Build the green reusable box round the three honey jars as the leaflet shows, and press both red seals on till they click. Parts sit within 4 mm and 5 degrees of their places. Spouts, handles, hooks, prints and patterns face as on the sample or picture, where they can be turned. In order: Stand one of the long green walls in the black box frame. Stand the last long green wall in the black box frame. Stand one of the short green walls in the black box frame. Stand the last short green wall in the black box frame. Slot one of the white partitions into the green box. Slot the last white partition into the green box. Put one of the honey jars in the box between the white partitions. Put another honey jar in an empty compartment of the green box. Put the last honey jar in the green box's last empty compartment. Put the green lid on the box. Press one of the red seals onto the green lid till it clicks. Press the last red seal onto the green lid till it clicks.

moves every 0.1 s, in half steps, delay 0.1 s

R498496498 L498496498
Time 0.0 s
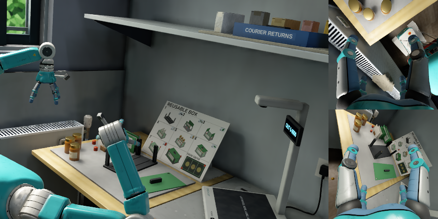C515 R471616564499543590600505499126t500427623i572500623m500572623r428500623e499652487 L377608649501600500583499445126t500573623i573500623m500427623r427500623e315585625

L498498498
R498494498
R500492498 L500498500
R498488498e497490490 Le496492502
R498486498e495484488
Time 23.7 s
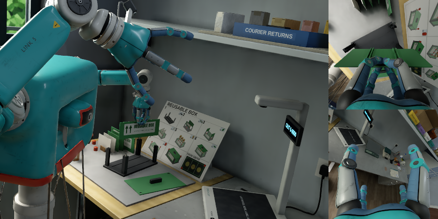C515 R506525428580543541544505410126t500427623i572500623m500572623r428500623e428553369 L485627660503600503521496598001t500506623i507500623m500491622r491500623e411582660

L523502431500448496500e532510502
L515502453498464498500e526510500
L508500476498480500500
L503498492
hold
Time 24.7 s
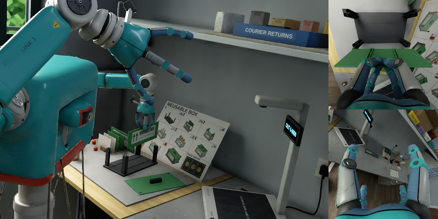C515 R506525428580543541544505410126t500427623i572500623m500572623r428500623e428553369 L490628646503600504486497599001t500506623i507500623m500491622r491500623e418583661

L500524502490500493500
L498528502492500495500
L500524500
L500518500
L500512500
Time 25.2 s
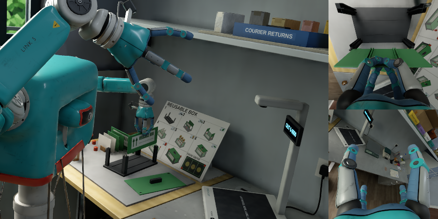C515 R506525428580543541544505410126t500427623i572500623m500572623r428500623e428553369 L490634646506600499486502599001t500506623i507500623m500491622r491500623e416587660

L500508500
L500506500
L498504498
L496502496
L496502498
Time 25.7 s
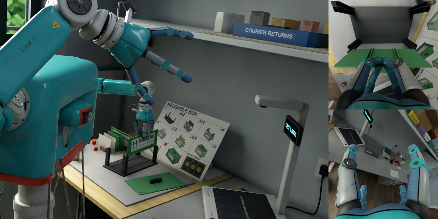C515 R506525428580543541544505410126t500427623i572500623m500572623r428500623e428553369 L490637646506600499486502599001t500506623i507500623m500491622r491500623e416588659

L500504502498500502500
L502508502496500504500
L504510502496500504500
L502512504496500502500
L502514504
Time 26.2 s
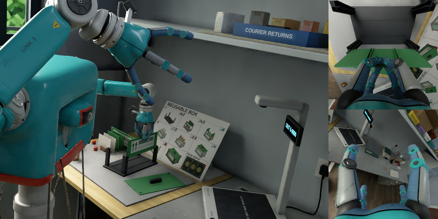C515 R506525428580543541544505410126t500427623i572500623m500572623r428500623e428553369 L490640646503600496486504599001t500506623i507500623m500491622r491500623e417589659

hold
L500500500
hold
hold
L500516500
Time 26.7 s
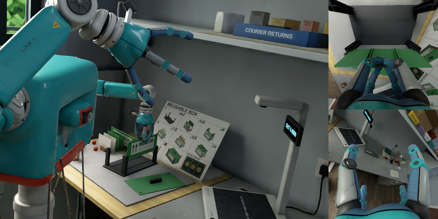C515 R506525428580543541544505410126t500427623i572500623m500572623r428500623e428553369 L490642647503600495486505599001t500506623i507500623m500491622r491500623e417590659

L500534500
L500540500
L498540500
L498540500
L500538502
